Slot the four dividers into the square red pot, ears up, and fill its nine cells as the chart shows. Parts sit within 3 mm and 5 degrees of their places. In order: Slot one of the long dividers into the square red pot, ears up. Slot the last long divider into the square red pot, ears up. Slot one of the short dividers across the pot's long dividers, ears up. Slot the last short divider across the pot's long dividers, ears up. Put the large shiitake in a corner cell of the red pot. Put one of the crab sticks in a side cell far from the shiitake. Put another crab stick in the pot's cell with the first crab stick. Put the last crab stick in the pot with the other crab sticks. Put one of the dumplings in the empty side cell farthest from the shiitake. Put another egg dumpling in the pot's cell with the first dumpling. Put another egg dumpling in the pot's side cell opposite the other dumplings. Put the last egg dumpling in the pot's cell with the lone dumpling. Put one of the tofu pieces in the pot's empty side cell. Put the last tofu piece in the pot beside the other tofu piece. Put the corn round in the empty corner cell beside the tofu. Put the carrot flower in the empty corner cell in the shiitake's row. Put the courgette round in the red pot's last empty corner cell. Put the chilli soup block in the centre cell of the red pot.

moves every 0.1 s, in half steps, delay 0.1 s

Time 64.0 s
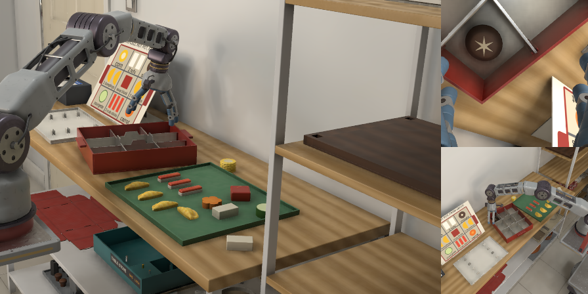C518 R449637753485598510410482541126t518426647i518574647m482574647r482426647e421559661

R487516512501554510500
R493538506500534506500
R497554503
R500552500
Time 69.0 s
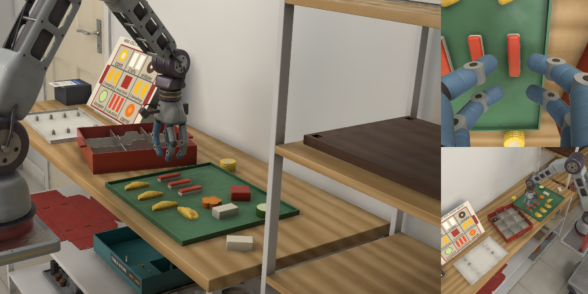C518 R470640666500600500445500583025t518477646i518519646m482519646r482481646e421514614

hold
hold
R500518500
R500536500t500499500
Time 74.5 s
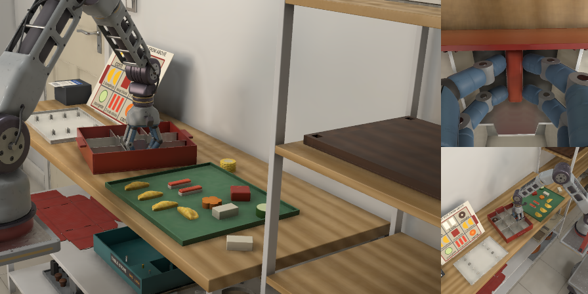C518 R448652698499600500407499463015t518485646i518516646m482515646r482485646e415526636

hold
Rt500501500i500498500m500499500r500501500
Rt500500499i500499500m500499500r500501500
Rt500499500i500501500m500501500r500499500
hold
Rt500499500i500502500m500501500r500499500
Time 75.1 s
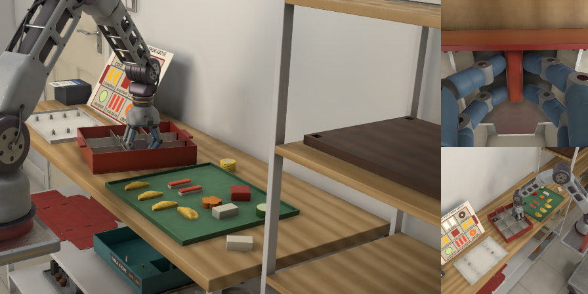C518 R448652698499600500407499463016t518484646i518516647m482516647r482484647e415526636

Rt500498500m500502500r500498500
hold
Ri500501500
R500486500r500499500
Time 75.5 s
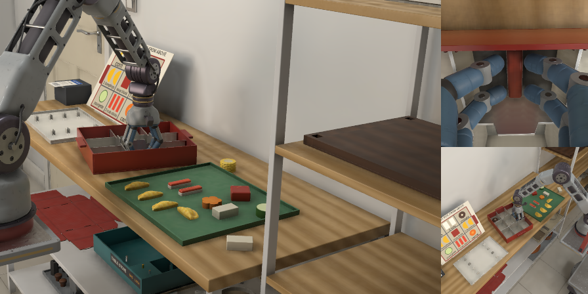C518 R448652698499600500407499463020t518482646i518518647m482518647r482482647e415526636

R500462500
R500442500
R500438500
R500454500
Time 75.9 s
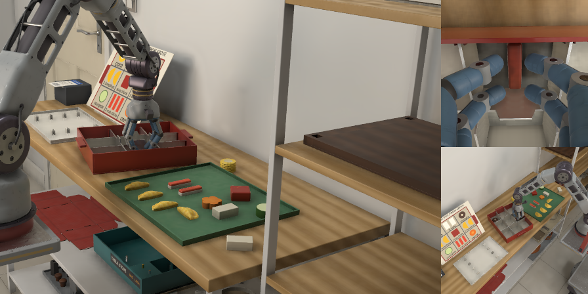C518 R448644698499600501407500463021t518482646i518518647m482519647r482482647e413522632

R500476500
hold
hold
Rt500499500
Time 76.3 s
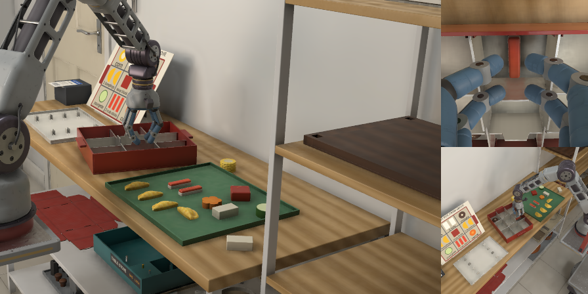C518 R448640698499600500407499463021t518481646i518518647m482519647r482482647e412521631

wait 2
Rt500497500i500504500m500504500r500496500
Rt500493500i500507500m500507500r500493500
Rt500490500i500510500m500510500r500490500
Rt500489500i500511500m500511500r500489500
Rt500489500i500512500m500512500r500488500
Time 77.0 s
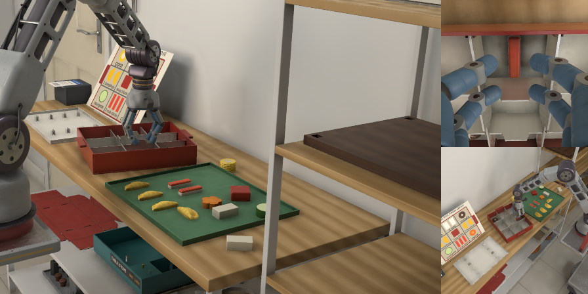C518 R448640698499600500407499463038t518472646i518526647m482526647r482474647e412521631

Rt500490500i500512500m500512500r500488500
Rt500490500i500512500m500512500r500488500
Rt500489500i500511500m500511500r500488500
Rt500489500i500511500m500511500r500488500
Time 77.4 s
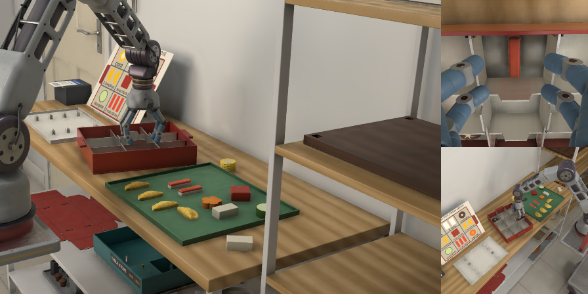C518 R448640698499600500407499463066t518459646i518541647m482541647r482459647e412521631

Rt500489500i500511500m500511500r500489500
Rt500489500i500512500m500512500r500489500
Rt500489500i500512499m500512499r500489499
Rt500489500i500512499m500511499r500489499
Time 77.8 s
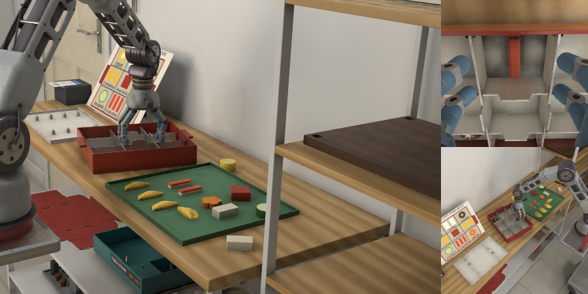C518 R448640698499600500407499463094t518445647i518555647m482555647r482445647e412521631

Rt500489500i500511500m500511500r500488500
Rt500491500i500511500m500511500r500488500
R507496502502500493500t500490500i500510500m500510500r500490500
R514490507506500482500t500494500
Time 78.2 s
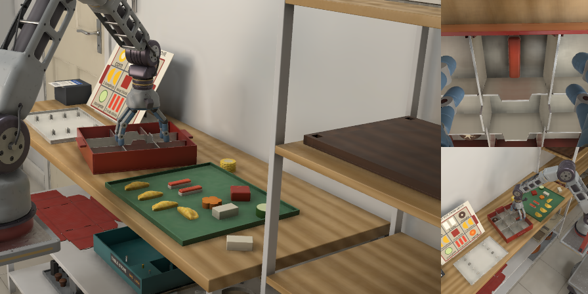C518 R448640698499600501407500463123t518431647i518570647m482569647r482430646e412520631

R519484510508500475500
R519484510510502475500
R521486509510502475500
R521486511510500475500
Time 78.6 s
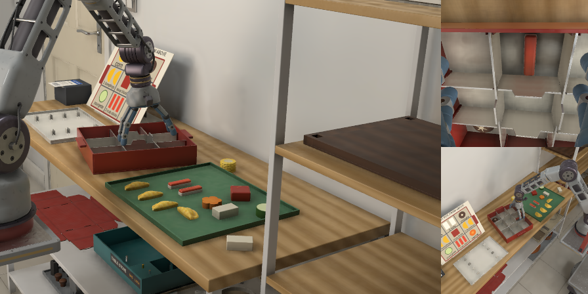C518 R452637700515599506408517465126t518426647i518574647m482574646r482426646e409518628

R521486511510500475500
R521488509509502473500
R517506508507502478500
R510534508505500486500
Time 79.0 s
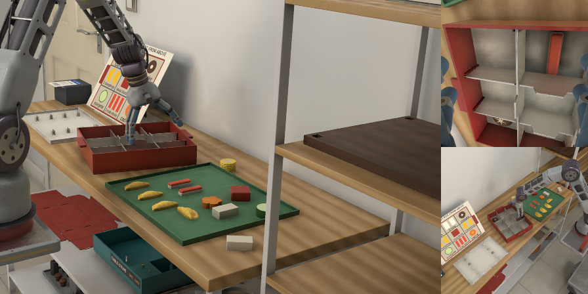C518 R457634702533594512412535467126t518426647i518574647m482574646r482426646e406516628

R507556502502500493500
R502562499
R502552501
R504536501
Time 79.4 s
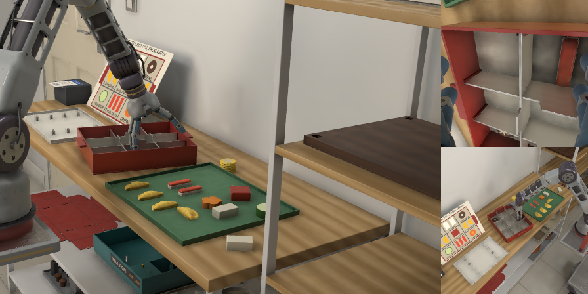C518 R458645703537592514414539468126t518426647i518574647m482574646r482426646e408521634

R511518501
R517506504
R520500505
R520500507
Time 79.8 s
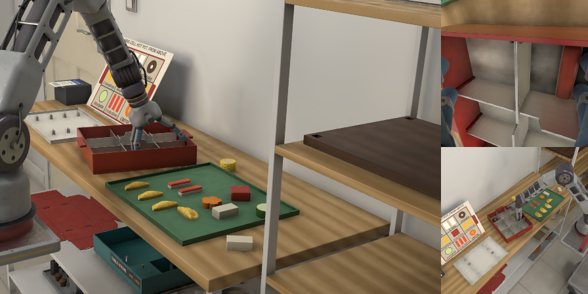C518 R461648704537592514414539468126t518426647i518574647m482574646r482426646e410523635

R520500507
R522500505
R516500504
R509500502
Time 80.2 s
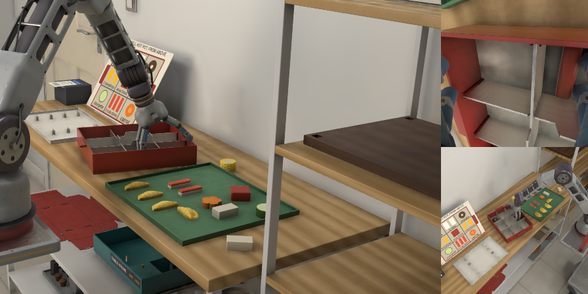C518 R465648705537592514414539468126t518426647i518574647m482574646r482426646e412524636

hold
hold
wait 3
R498500501
hold
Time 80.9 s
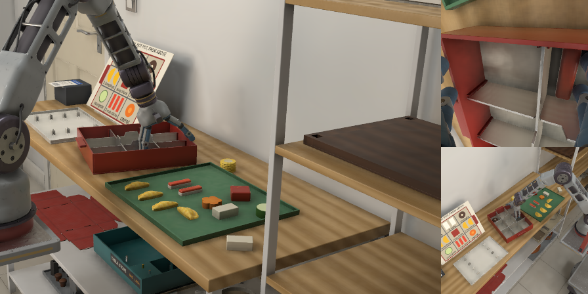C518 R465648705537592514414539468126t518426647i518574647m482574646r482426646e412524636

hold
hold
R498488501
R496472501
R498448501
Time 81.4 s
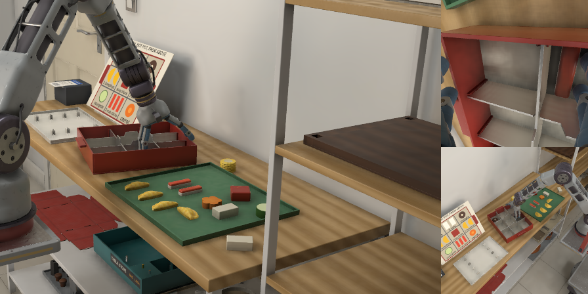C518 R465645705537592514414540468126t518426647i518574647m482574646r482426646e412523635

R500434500
R499436498
R500452500
R500474500
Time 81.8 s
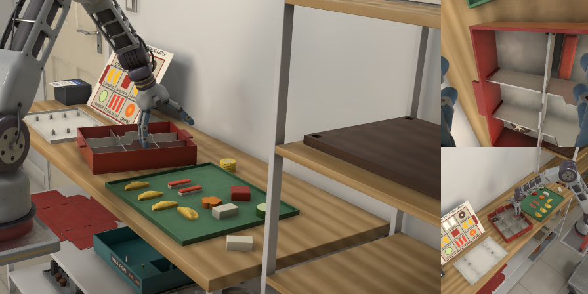C518 R465634705537592514414540468126t518426647i518574647m482574646r482426646e409518629

hold
R500500500
hold
hold
R506502484501510504500t500504500i500496500m500496500r500504500
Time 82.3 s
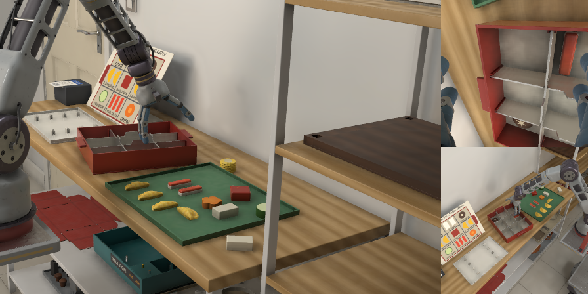C518 R465633705537592514414539468126t518426647i518574647m482574646r482426646e409518629

R513504462502524508500t500507500i500493500m500493500r500508500
R525506429505542513500t500509500i500491500m500490500r500510500
R532510407506558517500t500510500i500490500m500490500r500510500
R538512391506566521500t500509500i500490500m500490500r500510500
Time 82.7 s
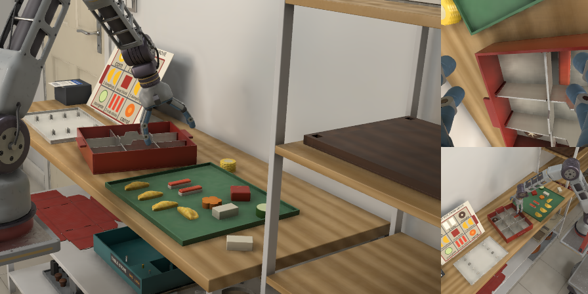C518 R469634692532594508406533493111t518437647i518564647m482563647r482437647e411516624

R539512389506570523500t500507500i500489500m500490500r500510500
R541510388506570523500t500505500i500489500m500489500r500511500
R541510386506570521500t500506500i500489500m500489500r500511500
R539512387506570521500t500506500i500489500m500489500r500511500
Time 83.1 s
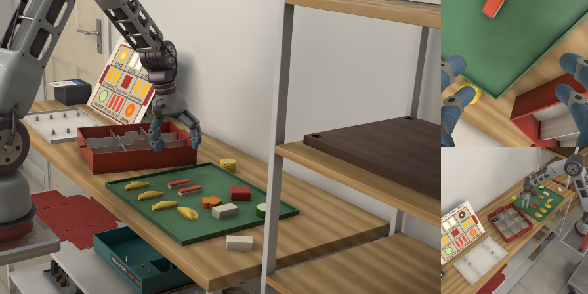C518 R477636670518598500410517540089t518445647i518550647m482550647r482451647e418514615

R539512387506570521500t500507500i500489500m500489500r500511500
R537512395506564521500t500508500i500489500m500488500r500511500
R534510407505556517500t500509500i500489500m500488500r500512500
R524508432503542512500t500509500i500489500m500488500r500512500
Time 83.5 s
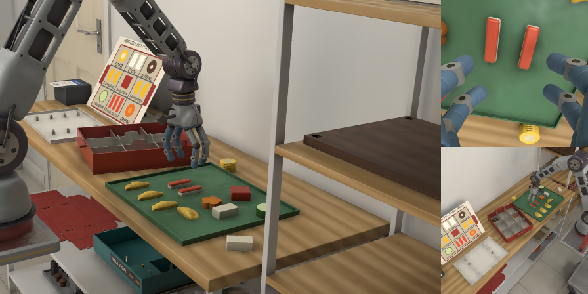C518 R484639648504600499435503576065t518455647i518537647m482536647r482464647e425513606

R514504459502526508500t500508500i500488500m500489500r500512500
R506502484t500509500i500489500m500495500r500505500
R503500495t500510500i500494500m500494500r500505500
Rt500511500i500496500r500504500
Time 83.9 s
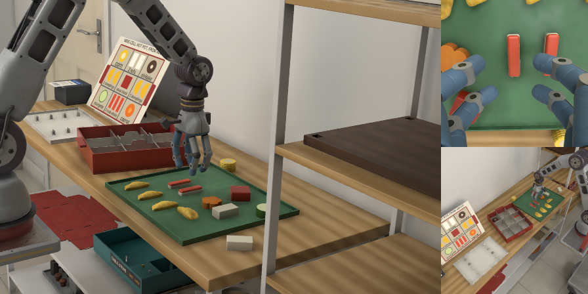C518 R485639643500600500444500583041t518467647i518524647m482526647r482474647e427513603

Rm500496500
Rt500508497i500487496m500487496r500513496
Rt500502500i500499500m500499500r500501500
R500510500t500503499i500498499m500497499r500503499
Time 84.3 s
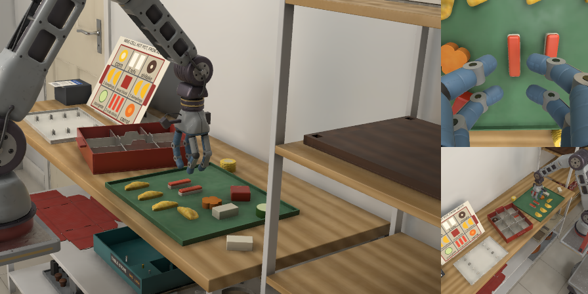C518 R485639643500600500444500583024t518477646i518517645m482517645r482483645e427513603

R500528500t500501501i500506501m500505501r500495501
R500544500m500504501r500497501
R501550502r500497501
R501546502
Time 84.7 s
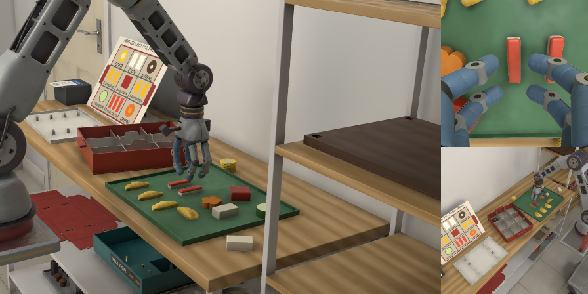C518 R486646643500600500444500583028t518478646i518522646m482522646r482478646e431516606

R500538500
R499528498
R500526500
R500520500
